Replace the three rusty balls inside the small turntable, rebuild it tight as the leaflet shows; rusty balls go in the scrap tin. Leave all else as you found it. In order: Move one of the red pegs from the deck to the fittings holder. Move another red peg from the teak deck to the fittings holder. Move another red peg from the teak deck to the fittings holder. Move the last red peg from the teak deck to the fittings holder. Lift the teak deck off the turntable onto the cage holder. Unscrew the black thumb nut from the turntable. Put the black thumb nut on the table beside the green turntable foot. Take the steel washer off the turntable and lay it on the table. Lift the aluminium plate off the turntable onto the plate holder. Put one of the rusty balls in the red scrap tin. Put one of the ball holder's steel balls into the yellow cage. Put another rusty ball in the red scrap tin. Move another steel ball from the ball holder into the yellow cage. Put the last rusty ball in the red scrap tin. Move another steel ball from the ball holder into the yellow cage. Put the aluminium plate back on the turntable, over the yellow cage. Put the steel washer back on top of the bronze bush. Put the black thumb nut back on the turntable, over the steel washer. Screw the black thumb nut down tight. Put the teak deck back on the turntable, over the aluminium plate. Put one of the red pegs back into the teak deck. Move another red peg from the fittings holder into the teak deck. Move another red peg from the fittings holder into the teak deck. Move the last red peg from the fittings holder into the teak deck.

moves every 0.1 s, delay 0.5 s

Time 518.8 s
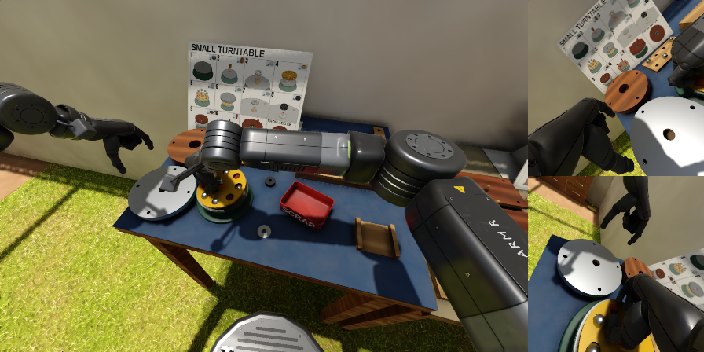C549 R458601327498600503427496568012t517528606i517566608m506544574r490541566l479539560e556554298 L411588341500600500462500407056t515502625i515405625m507457575r490459566l479461560e366548250 E506540

Rt500500499i500498498m500500499r500500499l500500499
Rt501503498i501496497m500500497r500500497l501500497
Rt501504499i501495498
Rt500505499i501494498m500500497r500500497l501501497
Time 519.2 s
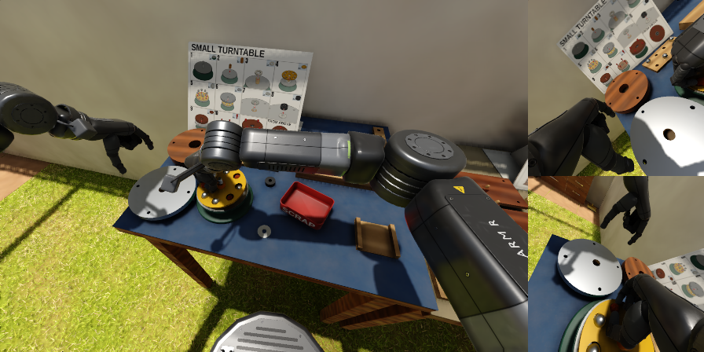C549 R458601327498600503427496568006t517531606i518561608m506543574r490541566l479539560e556554298 L411588341500600500462500407056t515502625i515405625m507457575r490459566l479461560e366548250 E506540

R501497499m500500497r500500497l501500497
R501494499t500504498m500500497l500500498
R501491499m500500497r499500497l500500498
R501488499
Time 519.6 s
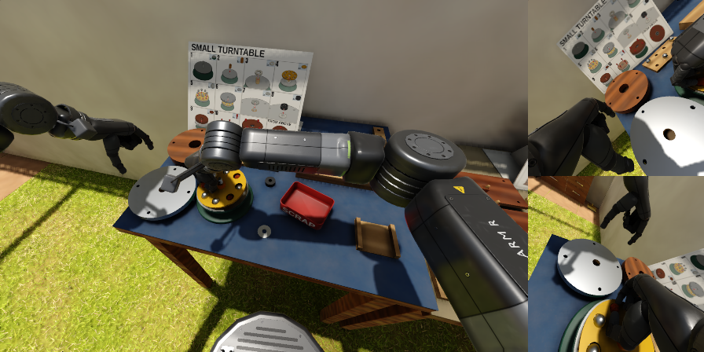C549 R458601327498600503427496568005t518531606i518561608m506544572r491540564l479539558e556554298 L411588341500600500462500407056t515502625i515405625m507457575r490459566l479461560e366548250 E506540

R501484499m500500497r500501497l500501498
R501479499
R505471498m500500497r500501498l500501498e502482500
R513468498e510481499
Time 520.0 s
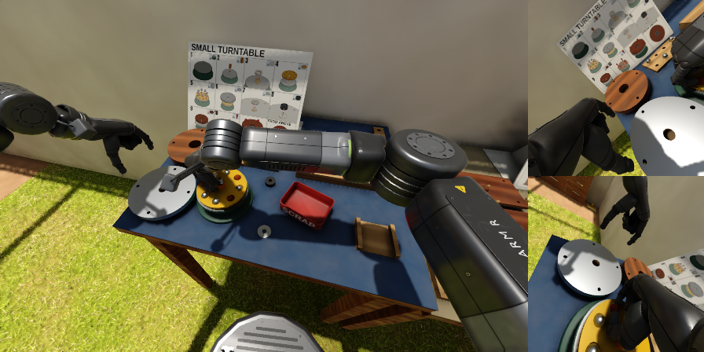C549 R458600327498600503427496568005t518532607i518560608m506544568r491540561l479539555e556554298 L411588341500600500462500407056t515502625i515405625m507457575r490459566l479461560e366548250 E506540

R532479496500501500500e528488498
R550497494499502500500m500501499r500501499l500501499e545500495
R562511494e555508491
R564514494499502499500e557509487
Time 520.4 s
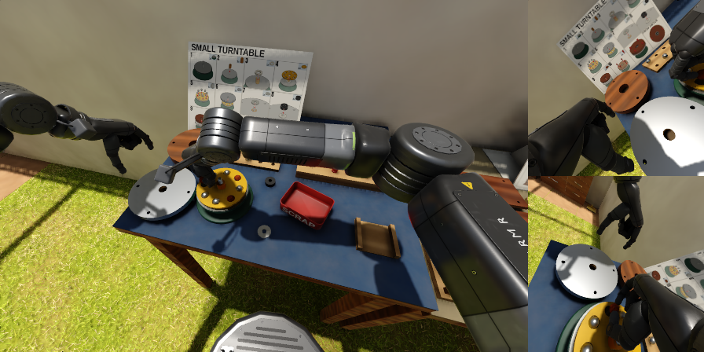C549 R458594327497600503427496568005t518532607i518560608m506544565r490541558l479540553e557551298 L411588341500600500462500407056t515502625i515405625m507457575r490459566l479461560e366548250 E506540

R564515493499502499500e556509483
R562515492498502499500
R563514493498502499500
R563514493498502499500
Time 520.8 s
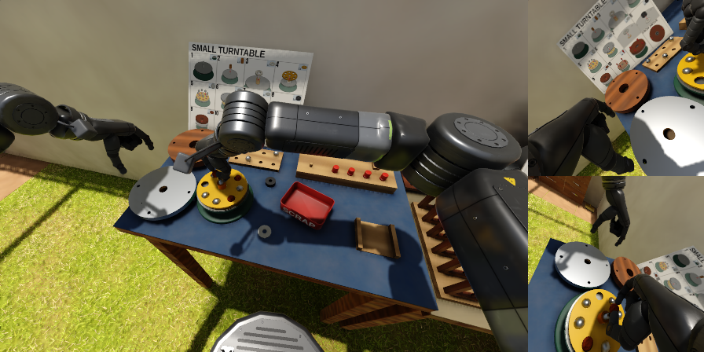C549 R468588326498600503428496569005t518532607i518560608m506544563r490542557l478541551e567547298 L411588341500600500462500407056t515502625i515405625m507457575r490459566l479461560e367548250 E506540

R561513494499502499500
R555512495e542504468
R541513495499501499500
R526514496
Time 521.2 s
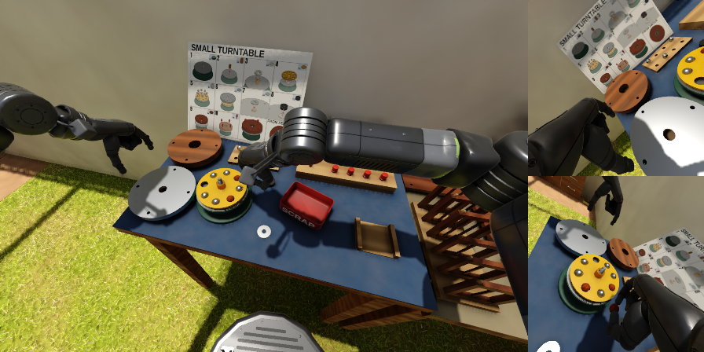C549 R495594324498600502430498571006t518532607i518560608m506545563r490542556l478542551e588551292 L411588341500600500462500407056t515502625i515405625m507457575r490459566l479461560e366548250 E506540

R513510498
hold
hold
R501499499
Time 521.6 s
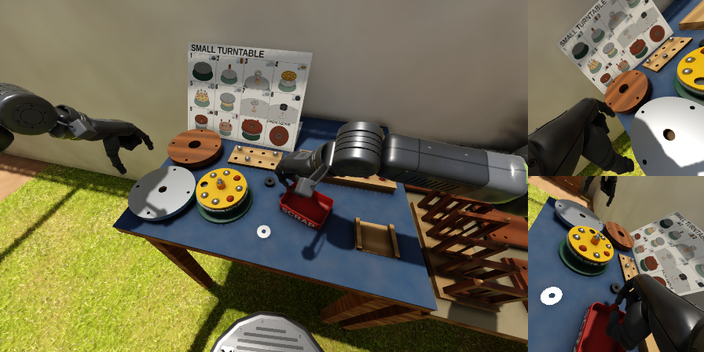C549 R516600322499600501431499573006t518532607i518560608m506545563r490542556l478542551e607554280 L411588341500600500462500407056t515502625i515405625m507457575r490459566l479461560e366549250 E506540

hold
R501502499
R501508499
R500510499
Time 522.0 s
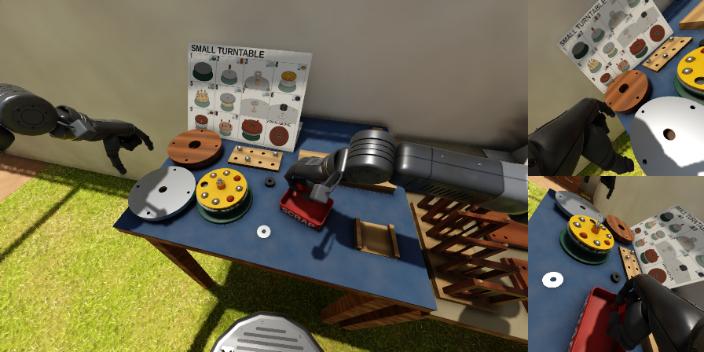C549 R521603322500600500432500573006t518532607i518560608m506545563r490542556l478542551e612556276 L411588341500600500462500407056t515502625i515405625m507457575r490459566l479461560e366549250 E506540

hold
R500501499
hold
hold
Rt500502499i501497499
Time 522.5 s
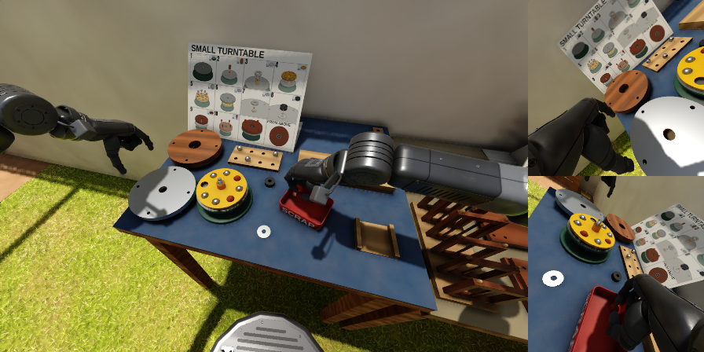C549 R521604322500600500432500573006t518532607i518560608m506545563r490542556l478542551e612556276 L411588341500600500462500407056t515502625i515405625m507457575r490459566l479461560e366548250 E506540

Rt499500500i500499500
Rt500499500i500501500
Rt500498500i499502500
Rt500495500i499507500m500499503r500499502l500499502
Rt500493500i499509499m500500506r500499504l500499503
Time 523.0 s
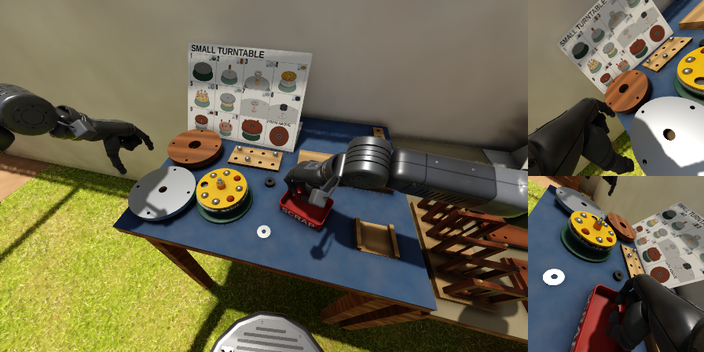C549 R521606322500600500432500573006t518532607i518560608m506545563r490542556l478542551e612557276 L411588341500600500462500407056t515502625i515405625m507457575r490459566l479461560e366548250 E506540

Rm500500506l501498506
Rm500500506r500499506l500499504
Rm500499505l500500503
Rr500500504l500500502
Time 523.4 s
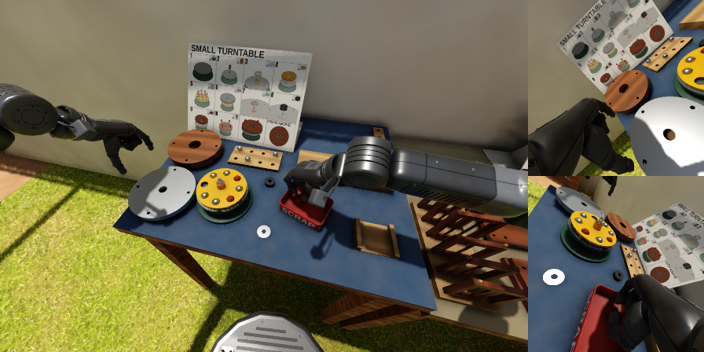C549 R521606322500600500432500573007t517531607i518561608m506545563r490542556l478542551e612557276 L411588341500600500462500407056t515502625i515405625m507457575r490459566l479461560e366548250 E506540

Rt499500500i500499500m500500502r500500502
Rr500500502
R500495503m500500501l500500501
R498488511
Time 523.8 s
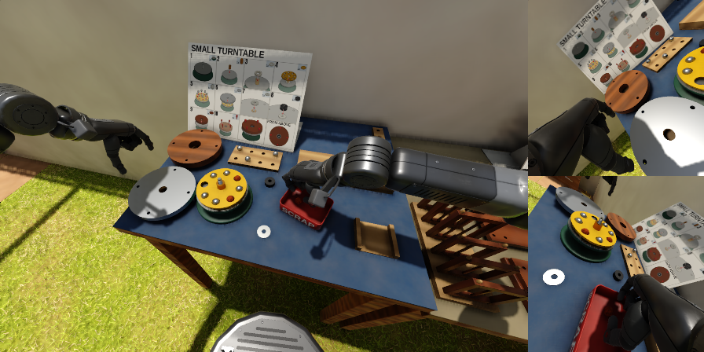C549 R521606322500600500432500573018t518524607i517570608m506544571r491540562l478540556e612557276 L411588341500600500462500407056t515502625i515405625m507457575r490459566l479461560e366548250 E506540

R493485526501500500500
R487488544l501499501
R483493560501500501500e465496528
R480495570e458497530
R480495570502500501500e454498529
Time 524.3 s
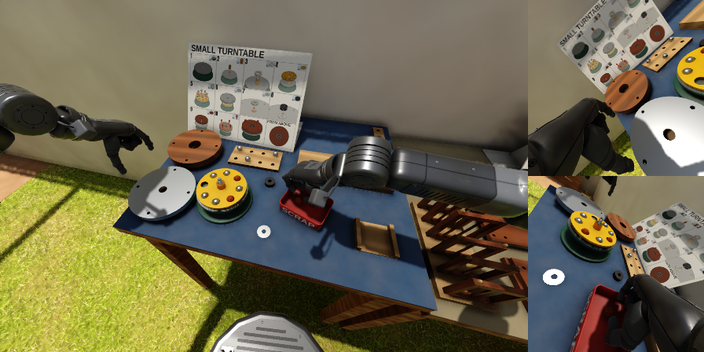C549 R521606322500600500432500573017t517524607i517569607m506543574r491540566l478540558e612557276 L411588341500600500462500407056t515502625i515405625m507457575r490459566l479461560e366548250 E506540

R481494566
R485497554502501501500
R490503538502501501500
R495507521
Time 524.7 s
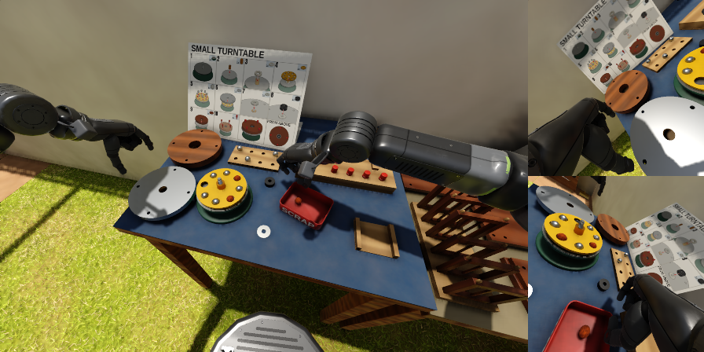C549 R517602337500600500432500573017t517524607i517569607m506543574r491540566l479539560e604555283 L411588341500600500462500407056t515502625i515405625m507457575r490459566l479461560e366549250 E506540

hold
R500501502
hold
hold
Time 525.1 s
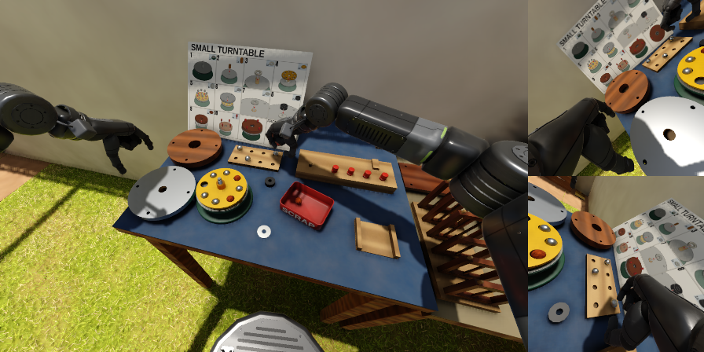C549 R509600362498600501432499573017t517524607i517569607m506543574r491540566l479539560e586555292 L411588341500600500462500407056t515502625i515405625m507457575r490459566l479461560e366548249 E506540

hold
R500505498
R500512497
R500515496
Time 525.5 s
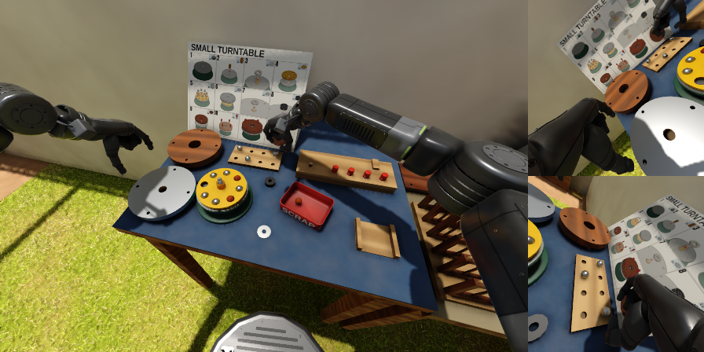C549 R507602367498600502432497573017t517524607i517569607m506543574r491540566l479539560e581556294 L411588341500600500462500407056t515502625i515405625m507457575r490459566l479461560e366548249 E506540

R500513497
R500510498
R501510499
R501506499
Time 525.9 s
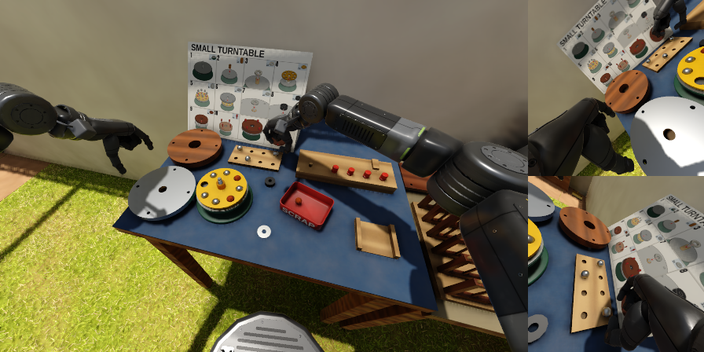C549 R507604367498600502432497573017t517524607i517569607m506543574r491540566l479539560e581557294 L411588341500600500462500407056t515502625i515405625m507457575r490459566l479461560e366548250 E506540

hold
R500499499
hold
hold
